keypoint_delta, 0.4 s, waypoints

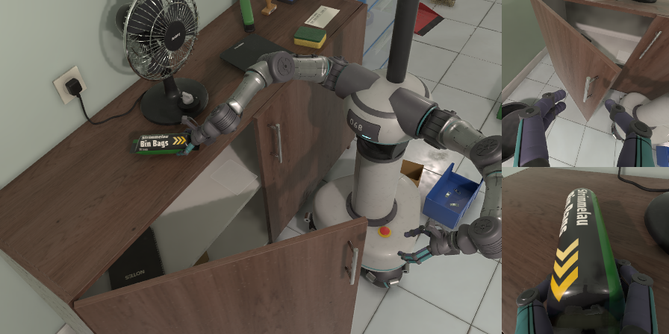R -287 927 896, -80 60 6, 7 0 100, 37, tips 0 -25 95, 8 27 97, -8 19 97. L 245 901 533, -75 59 31, 38 0 93, 42, tips 0 27 97, 8 -26 97, -8 -26 97. Camera 1728, -7 75 65, 100 10 0

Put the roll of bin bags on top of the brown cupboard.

R500500500500501505499501496t500499500i500501500m500501500 L489532501504496511496495505i500500500m500500500
